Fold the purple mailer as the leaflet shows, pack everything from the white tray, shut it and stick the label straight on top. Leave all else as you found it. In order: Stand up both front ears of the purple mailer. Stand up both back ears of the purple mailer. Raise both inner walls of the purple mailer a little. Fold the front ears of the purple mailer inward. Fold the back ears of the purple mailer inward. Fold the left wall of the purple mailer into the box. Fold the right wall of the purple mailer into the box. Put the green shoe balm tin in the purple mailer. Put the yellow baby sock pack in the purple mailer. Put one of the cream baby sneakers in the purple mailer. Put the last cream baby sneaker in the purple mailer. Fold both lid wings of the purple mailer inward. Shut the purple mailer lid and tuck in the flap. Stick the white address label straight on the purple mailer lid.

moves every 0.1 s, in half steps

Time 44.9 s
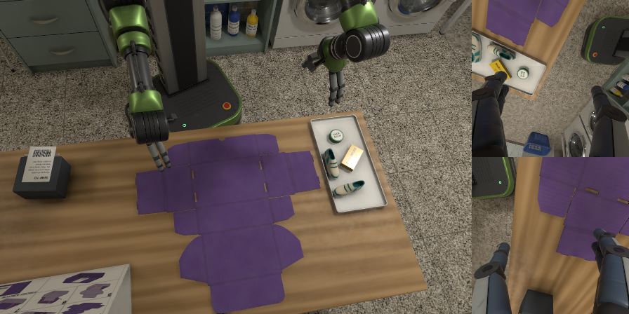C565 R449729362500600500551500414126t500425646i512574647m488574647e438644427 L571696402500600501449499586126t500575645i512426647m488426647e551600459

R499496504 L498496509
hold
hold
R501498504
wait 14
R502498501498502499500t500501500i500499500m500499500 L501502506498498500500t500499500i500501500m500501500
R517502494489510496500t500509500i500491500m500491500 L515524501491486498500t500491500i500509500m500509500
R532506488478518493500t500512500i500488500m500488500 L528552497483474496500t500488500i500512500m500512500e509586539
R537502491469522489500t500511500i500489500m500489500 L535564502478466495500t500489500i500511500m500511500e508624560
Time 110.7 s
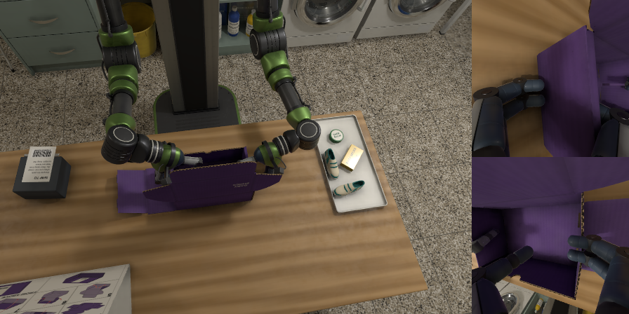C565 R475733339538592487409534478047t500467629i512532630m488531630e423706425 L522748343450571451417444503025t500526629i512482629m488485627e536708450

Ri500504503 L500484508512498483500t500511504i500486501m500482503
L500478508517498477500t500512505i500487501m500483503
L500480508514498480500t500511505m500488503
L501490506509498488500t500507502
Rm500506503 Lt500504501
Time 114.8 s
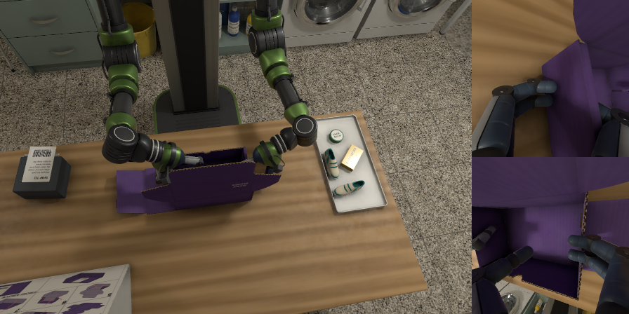C565 R475733339538592486409534477047t500467629i512532631m488532631e423706425 L524747340460571442411455506011t500526628i512500627m488497628e535709452

hold
Lt500491496i500505499
Rm500504502 Lt500491497m500506499
L490534500t500492497i500505500m500505499
L490538500i500504500
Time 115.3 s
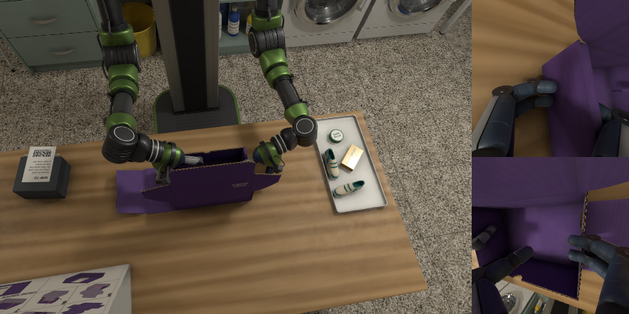C565 R475733339538592486409534477047t500467629i512532631m488532630e423706425 L524747340460571442411455506012t500527628i512500627m488497628e535709452

Lt500492498m500505500
L490538500t500492498m500504500
Lt500494499i500502502m500503501
Lt500497500i500501503m500501502
hold
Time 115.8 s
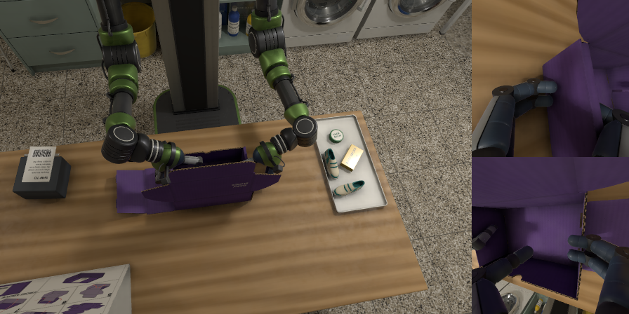C565 R475733339538591486409534477047t500467629i512532631m488532630e423706425 L524747340460571442411454506013t500529628i512500627m488497627e535709452

hold
hold
Rm500505502 L492532500
Ri500505502 L492530500i500501501
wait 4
Rm500504503
hold
hold
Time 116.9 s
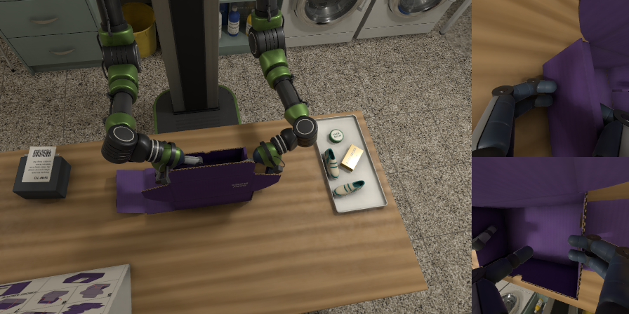C565 R475733339538592486409534477048t500467629i512532631m488532631e423706425 L523747340459571443411454506015t500530628i512499628m488497628e535709452

hold
hold
L492534500
L492536500
L492540500
L490542500
hold
hold
Rm500505502 L492542500
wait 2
L492532500
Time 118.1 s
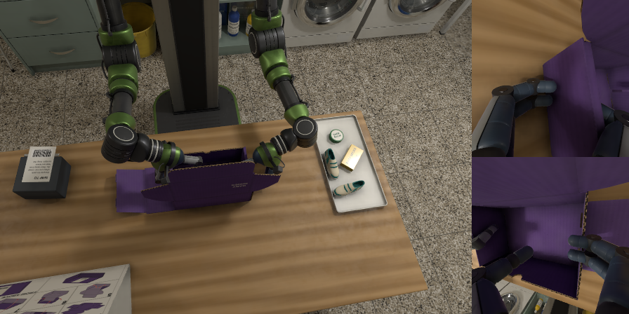C565 R475733339538591486409534477048t500467629i512532631m488532631e423706425 L523748340459571443412454505016t500530628i512499628m488497628e535708451

L492524500
Ri500504501 L490514500
L490506500
Ri500504502 L490496500
L490490500
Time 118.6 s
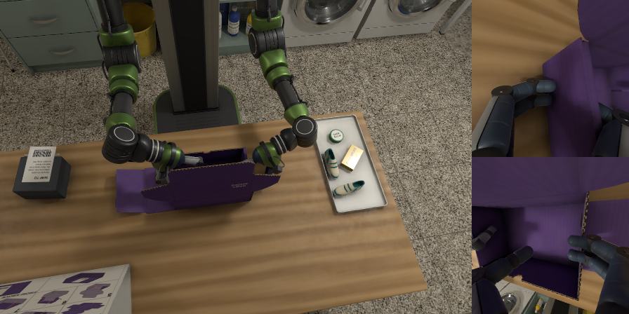C565 R475733339538592487409534478047t500467629i512532630m488531630e423706426 L523747340459572443411454506014t500528629i512498629m488496630e535709452

L492490500
Ri500505503 Li500504498m500505498
Ri500506503
Li500505497
Ri500507504 Lm500506497
Rm500506503
hold
Ri500508504
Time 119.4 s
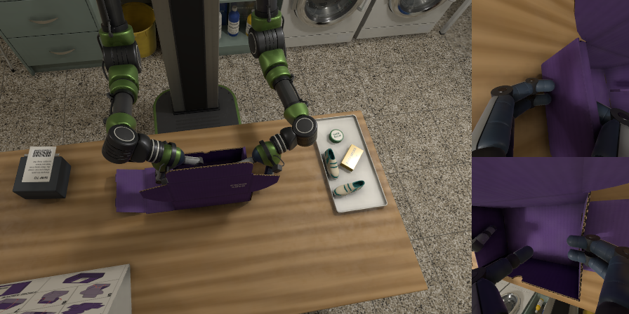C565 R475733339538592486409534478047t500467629i512531630m488532631e423706426 L523746340459571443411454507014t500527629i512497630m488495631e534709453

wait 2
L494506499
L496514499
Ri500508503 L496520501
Rm500505502 L496522501
Ri500509503 L496528501
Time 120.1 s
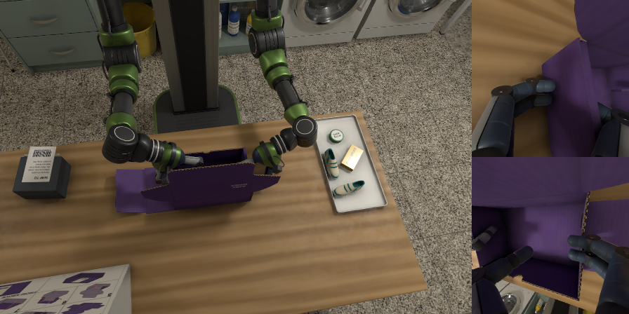C565 R475733339538592486409534478047t500467629i512531630m488532631e423706426 L523747340459571442411454507014t500527629i512498630m488496630e535709452

Rm500504502 L496532501
Ri500508504 L497534503i500502500m500503500
L497532503
hold
Rm500503502
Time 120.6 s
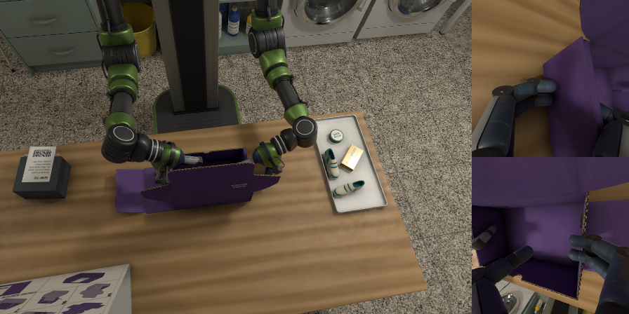C565 R475733339538592486409534478048t500467629i512533631m488533631e423706426 L523747340459571443411454506014t500529628i512499629m488497629e535709451

hold
hold
L496534501
Ri500507503m500502501 L496536501
L496538501
hold
